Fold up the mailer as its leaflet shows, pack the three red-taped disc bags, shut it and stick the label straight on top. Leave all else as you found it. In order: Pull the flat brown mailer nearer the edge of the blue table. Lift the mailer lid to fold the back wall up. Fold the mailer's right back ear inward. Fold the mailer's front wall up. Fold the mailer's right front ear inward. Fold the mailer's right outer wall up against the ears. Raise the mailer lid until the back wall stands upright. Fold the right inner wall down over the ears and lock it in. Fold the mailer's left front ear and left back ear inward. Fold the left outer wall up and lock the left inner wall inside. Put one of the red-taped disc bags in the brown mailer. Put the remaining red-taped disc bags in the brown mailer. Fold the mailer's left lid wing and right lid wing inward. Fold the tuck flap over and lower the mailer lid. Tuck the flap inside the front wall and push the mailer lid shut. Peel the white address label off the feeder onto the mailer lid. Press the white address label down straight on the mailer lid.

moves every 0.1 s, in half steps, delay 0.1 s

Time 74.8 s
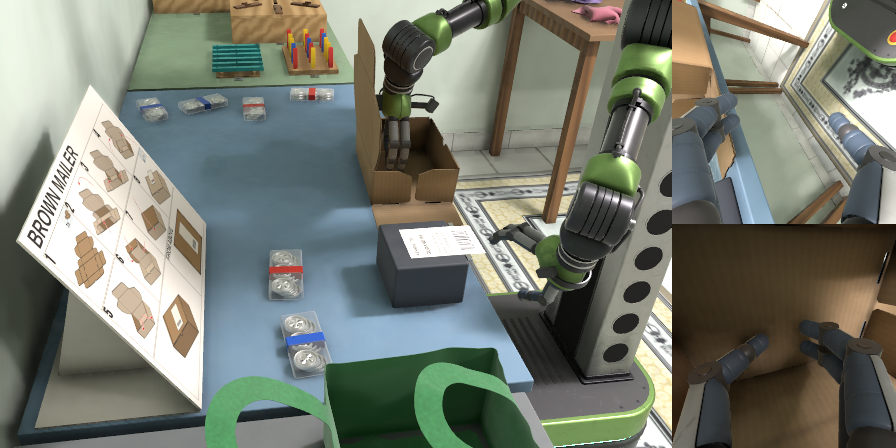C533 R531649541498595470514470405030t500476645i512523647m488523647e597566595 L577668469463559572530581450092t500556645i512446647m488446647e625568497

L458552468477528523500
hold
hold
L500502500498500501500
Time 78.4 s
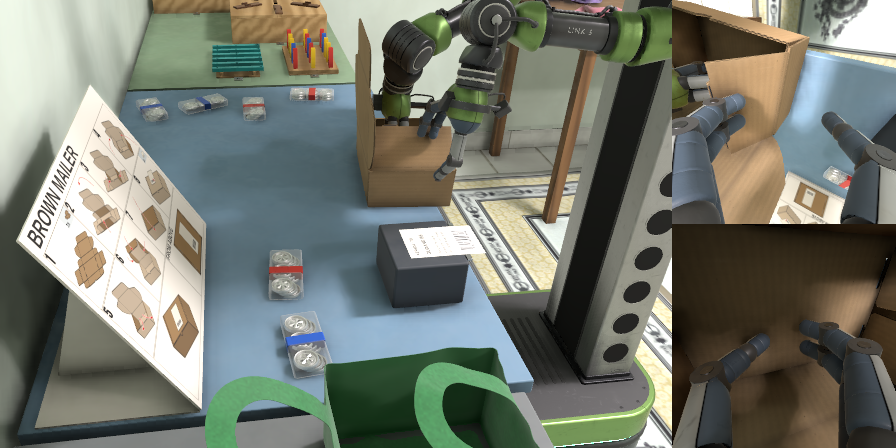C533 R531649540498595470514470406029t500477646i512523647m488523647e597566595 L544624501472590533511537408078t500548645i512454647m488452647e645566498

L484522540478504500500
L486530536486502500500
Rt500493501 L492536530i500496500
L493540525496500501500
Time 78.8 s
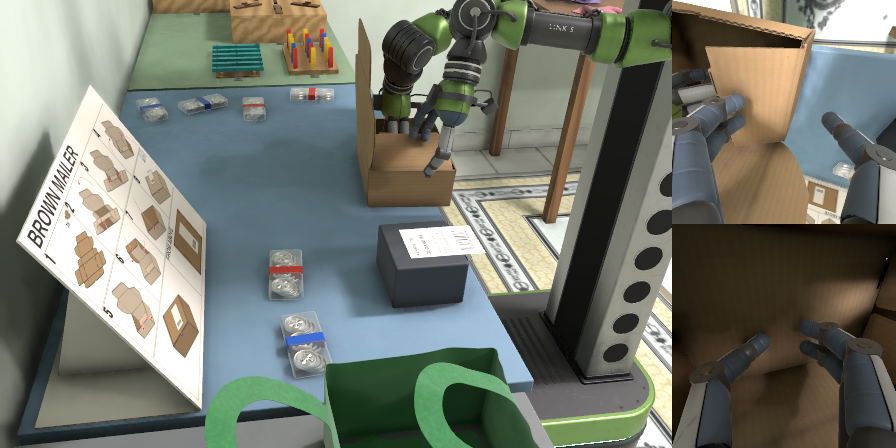C533 R531649540498595470514470406029t500477646i512523647m488523647e597566595 L541627508472593522509526404078t500548645i512453646m488452647e641567495

L494544519497500499500
Rt500492502 L496546515
L497548509
L499546506i500499500
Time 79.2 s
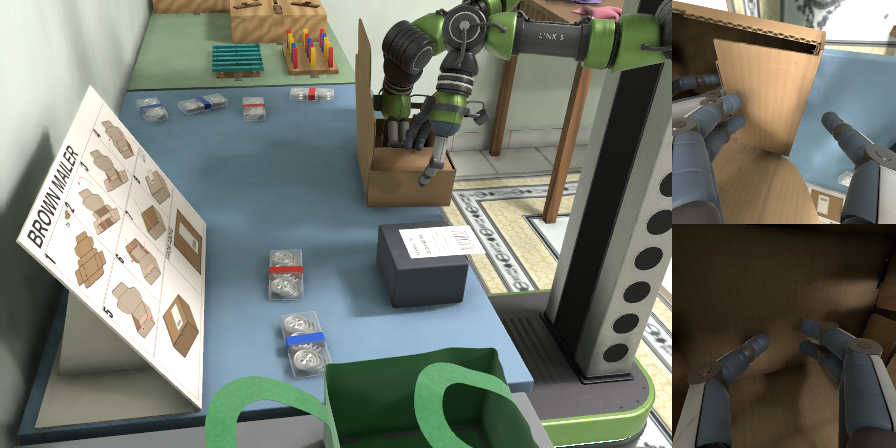C533 R531649540498595470514470406030t500476645i512523647m488523647e597566595 L540635511472594521509524403080t500548645i512450646m488452647e637568495

L499534503i500501500
hold
hold
Li500502501
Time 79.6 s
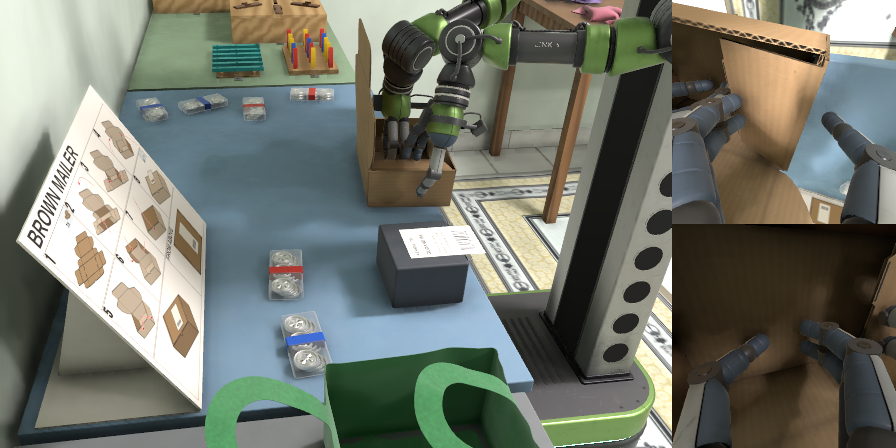C533 R531649540498595469514470406030t500476645i512523647m488523647e597566595 L539639511472594521509524403080t500548645i512450646m488452647e637568495

Li500503501
hold
Li500503500
R506502501499506498500t500482502i500508500m500508500 L497506499500502500500t500494500i500505500m500505500
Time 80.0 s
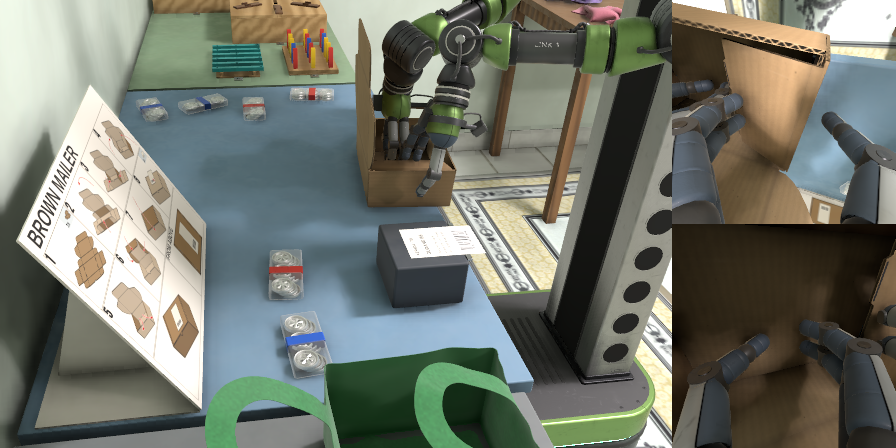C533 R531649540498595469514470406030t500476645i512523647m488523647e597566595 L539639511472594521509524403079t500548645i512452647m488452647e637568495

R502478499499516498500t500471500i500517500m500517500 L492514498499506498500
R499446506499520498500t500459497i500524500m500524500 L488520501499508496500i500500499m500505500
R500416517t500458494i500523500m500524500 L492522503t500495500i500499500m500505500
R503394529t500486498 L496520505t500495500m500505500
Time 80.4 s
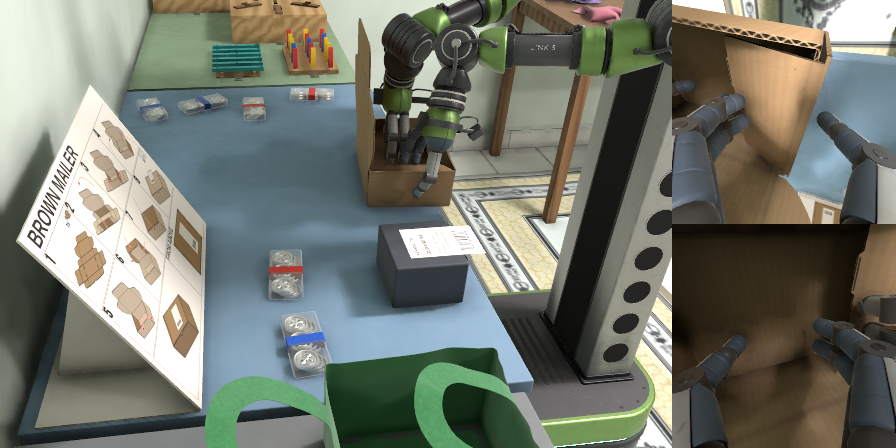C533 R530642541496595469506470405088t500439644i512545647m488545647e599567596 L538642511475594522506524403070t500542645i512452646m488458647e634568496

R508386536t500504501 L502518506t500495500m500505500
R504398555502500499500t500513503 L502514506497500502500t500495500m500499500
R500422585507498500500 L502510506493500500500t500495500
R493452614512498499500 L501512504488500501500t500495500
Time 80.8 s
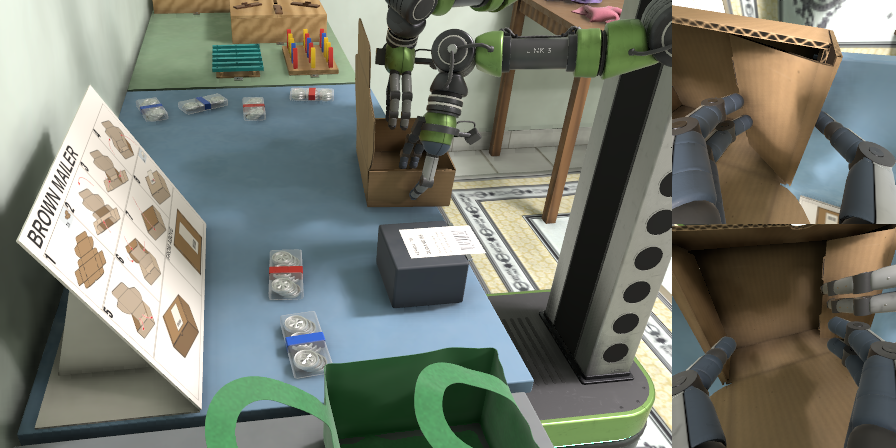C533 R531626547496595469505470405093t500443645i512552647m488553647e603568600 L538643512474594522505524403064t500537645i512452647m488459647e634568496

R487474633513498501500 L501516502486500500500t500495500
R482490643513500501500t500501500 L502522499484500499500t500499500
R479502646509504503500 L501526494484500499500t500495499i500505500m500505500
R473510645508506504500 L501524494484500499500m500506500
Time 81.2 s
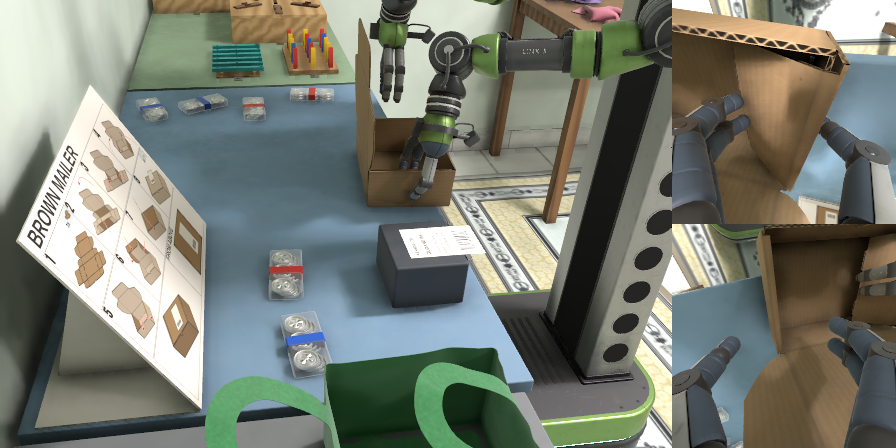C533 R528621569496597476506476403090t500445645i512552647m488553647e608568605 L538646512475596515506516402061t500533645i512452647m488458646e632568496

R466518642509508506500 L502518496486500500500t500495499i500505500
R459520638509508506500 L502514496486500500500t500496500i500505500m500505500
R450524636510510508500 L502510496487500499500t500496500i500505500m500505500
R441526633513510508500 L501508494486500497500t500496500m500505500
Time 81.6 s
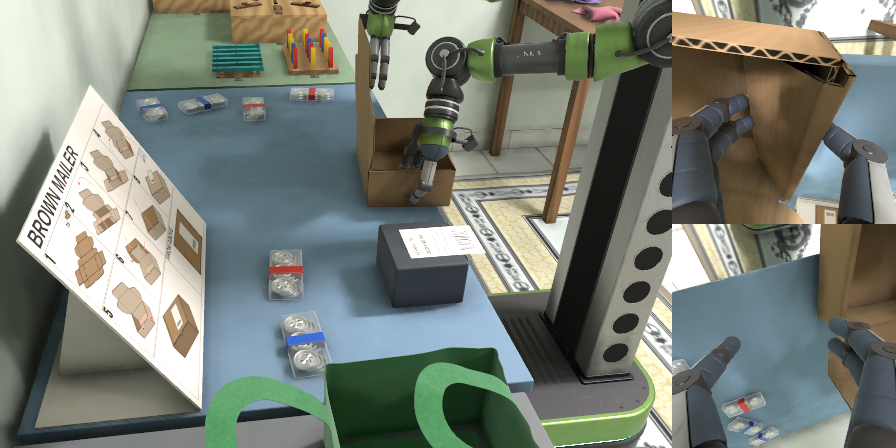C533 R521624595492598480502480402090t500446645i512552647m488553647e611568607 L538649511475597506505507400050t500528645i512458647m488463646e629568497

R433528629515510507500 L501506494484500499500t500496500i500504500m500505500
R424528623517508508500 L503506493487500499500t500496500i500504500m500505500
R418528617516506506500 L503508493i500504500m500505500
R414528615518504505500 L502508492t500496500i500504500m500506500
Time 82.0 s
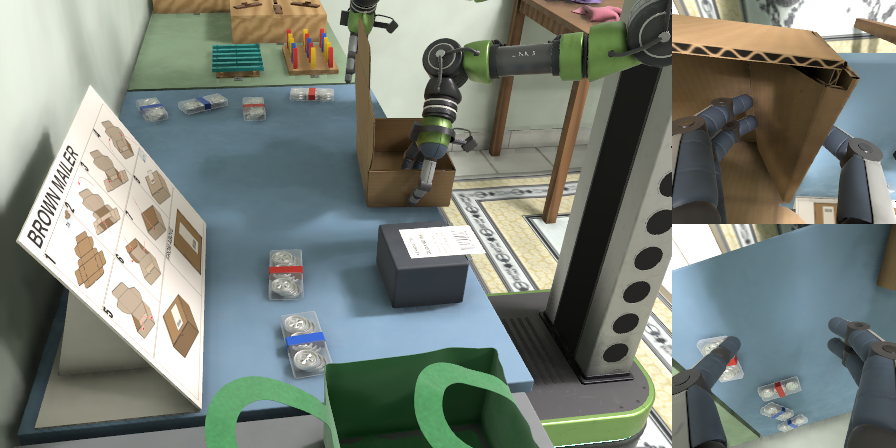C533 R509629616488599488497488401090t500446645i512552647m488553647e603568607 L538649510476597499505500400043t500524645i512462647m488466646e627568498

R411530614517502503500 L503506491i500504499
R410532613517500500500 L503504491t500496499i500504499m500506499
R411534614515498497500 L503504491t500495499i500505499m500507499
R426528594512496497500 Lt500494499i500505500m500507499
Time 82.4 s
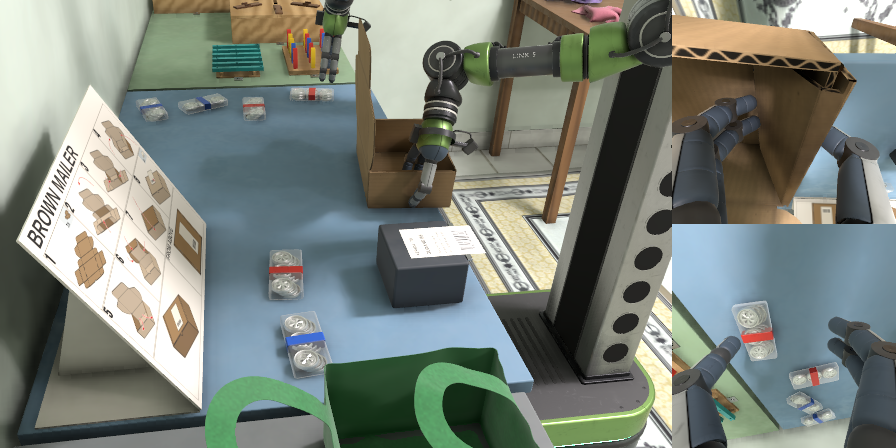C533 R496633633488599496497496400090t500446645i512552647m488553647e591566609 L538650508476597499505500400037t500521644i512465646m488469646e628568497

R456516559 L502502499t500494499i500505500m500508499
Lt500493498i500505500m500508499
Lt500492498i500506500m500509499
Lt500492497i500506499m500509498
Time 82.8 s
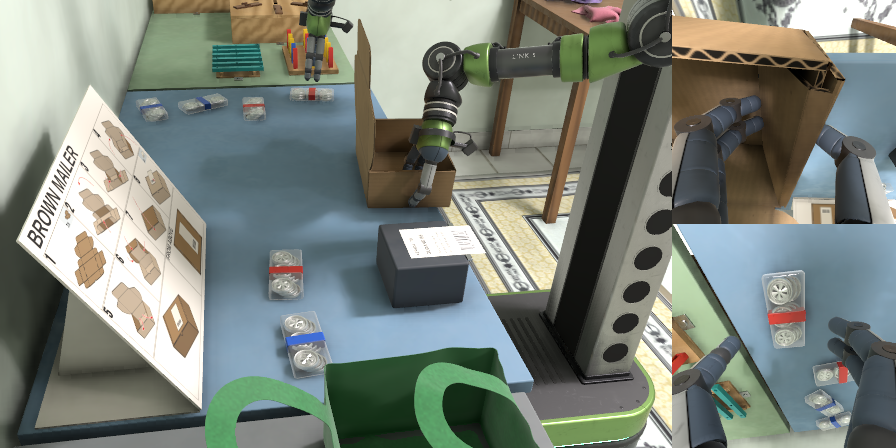C533 R489636643490599500498499400090t500446645i512552647m488553647e579562613 L538650508476597499505500400029t500517644i512470646m488473646e628568497

Lt500492498i500506499m500510498
Lt500491497i500507498m500511497
R500502500
Lt500490496i500508498m500512497
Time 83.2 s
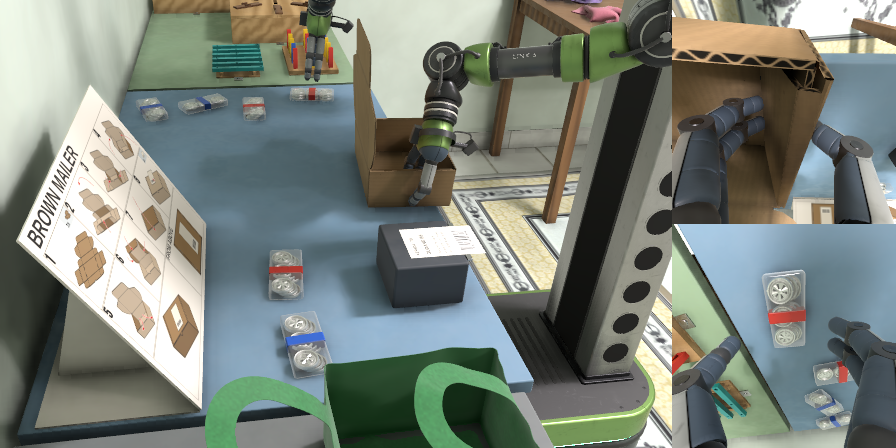C533 R489636643489599500498500400090t500446645i512552647m488553647e579562613 L538650508476597499505500400024t500515644i512472646m488475646e628568497

Lt500489496m500513497
Lt500488496i500509498
Lt500487495m500514496
Lt500486495i500510498m500515496
Lt500486494i500511497m500516495
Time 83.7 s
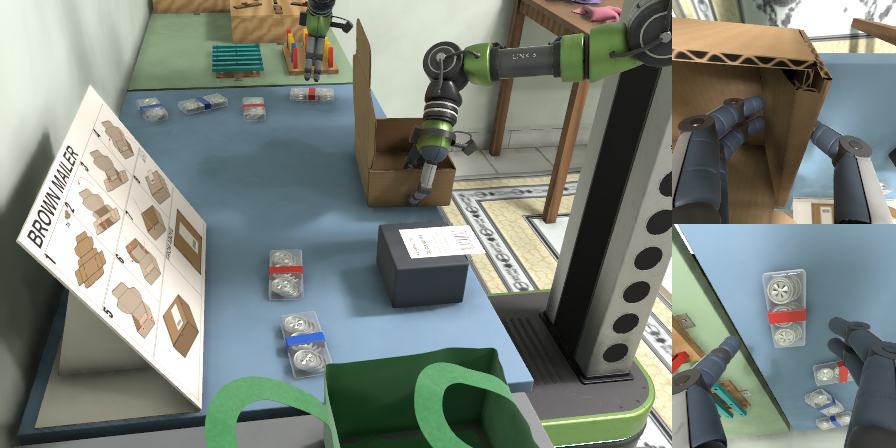C533 R489636643489599500498500400090t500446645i512552647m488553647e579562613 L538650508476597499505500400023t500514644i512473646m488475646e628568497

hold
Lt500484493i500513497m500517495
hold
Lt500483493i500513497m500518495
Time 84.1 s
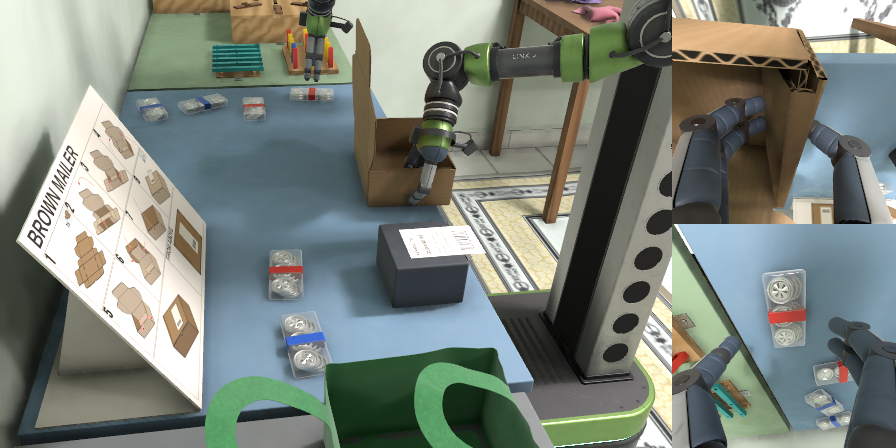C533 R489636643489599500498500400090t500446645i512552647m488553647e579562613 L538650508476597499505500400019t500512643i512475645m488477646e628568497

Lt500483492i500513496m500518494
Lt500483492i500513496m500518494
hold
Lt500486494i500511497m500517495
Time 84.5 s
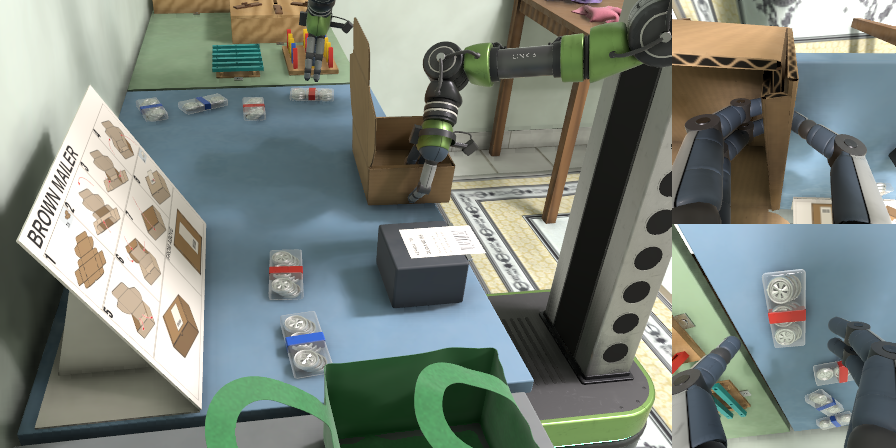C533 R489636643489599500498500400090t500446645i512552647m488553647e579562613 L538650508476597499505500400005t500505641i512482644m488484645e628568497

Li500509497m500515495
Li500509498
Lt500488494i500510497m500515494
hold
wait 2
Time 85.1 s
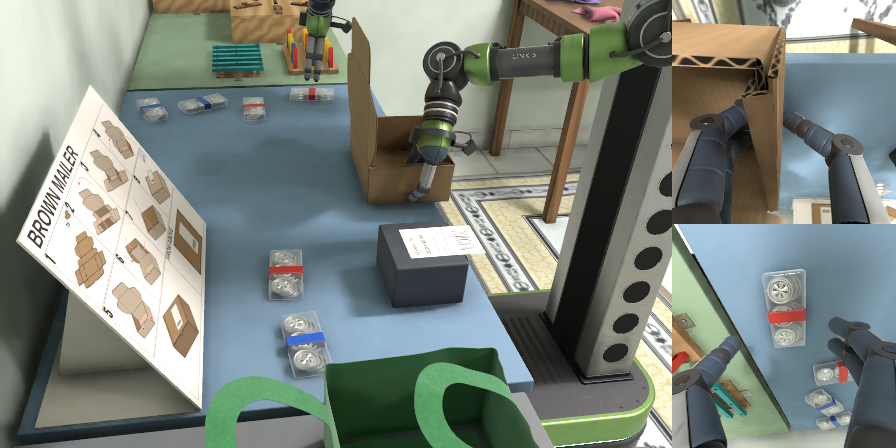C533 R489636643489599500498500400090t500446645i512552647m488553647e579562613 L538650508476597499505500400004t500505641i512483644m488485645e628568497

hold
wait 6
L476502497
L451500492500498500500t500488495m500516494
L430500490
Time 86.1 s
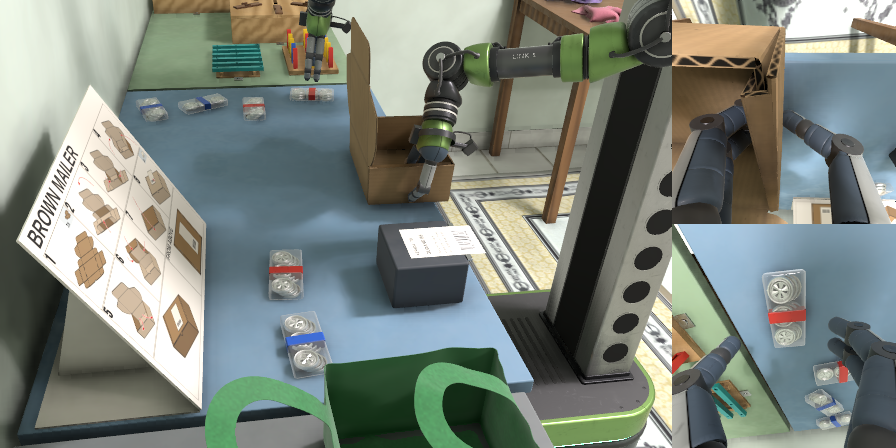C533 R489636643489599500498500400090t500446645i512552647m488553647e579562613 L536650508476597499505500400004t500505641i512483644m488485645e625568498

L423498487500496500500t500486494i500511496m500517493
L423500487t500483491i500513495m500520491
L426500488498496501500t500488494i500510496m500516493
L440502490
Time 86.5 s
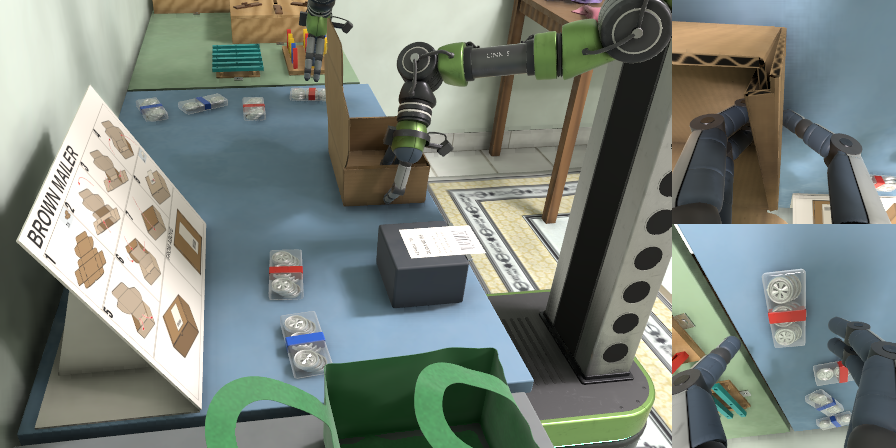C533 R489636643489599500498500400090t500446645i512552647m488553647e579562613 L523650506476597499507500400004t500505642i512483644m488485645e613567502

L453506491
L472506495500498500500
hold
hold
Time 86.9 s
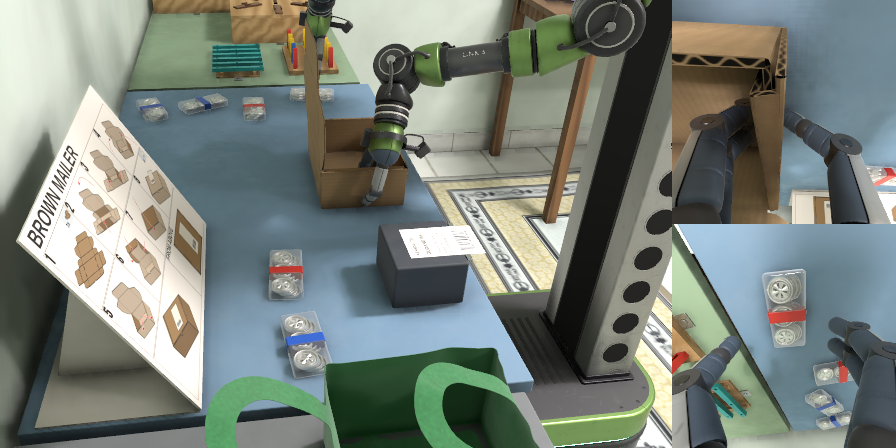C533 R489636643489599500498500400090t500446645i512552647m488553647e579562613 L515651505476597498508500400004t500505642i512483644m488485645e606566503

hold
Lt500487493i500511496m500518492
Lt500484492i500514495m500520491
Lt500492496i500507498m500511496
L502500499t500501500i500499500m500500501
L503498501t500502500i500498500m500498500
L502498503t500503500i500497500m500497500
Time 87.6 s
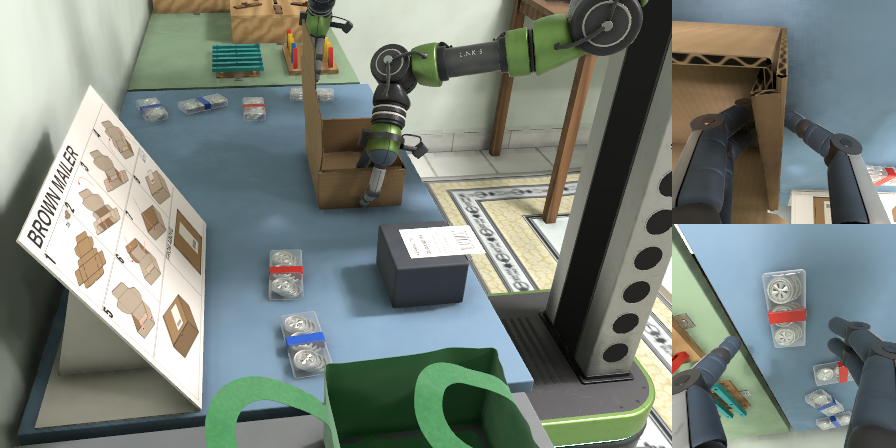C533 R489636643489599500498500400090t500446645i512552647m488553647e579562613 L515651505476597498509500400005t500506643i512483645m488484646e606566503

L501484509t500503500i500497500m500497499
L501462512t500512501i500493501m500494500
L500440510t500514502
L501426504501500494500t500512502i500496501m500497501
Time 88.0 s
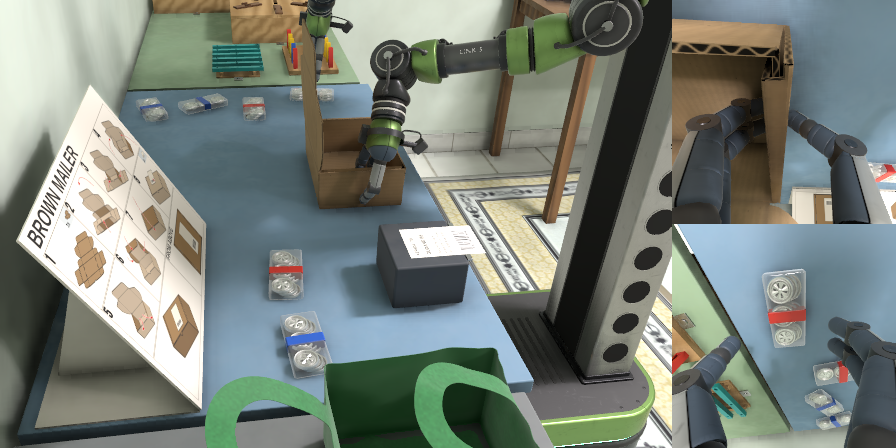C533 R489636643489599500498500400090t500446645i512552647m488553647e579562613 L515647506476597498509500400019t500514643i512477645m488479646e608566503

L499422498503496486500i500501501
L496428491503494476500t500503501
L496440483504492473500t500502501
L498456472503494476500
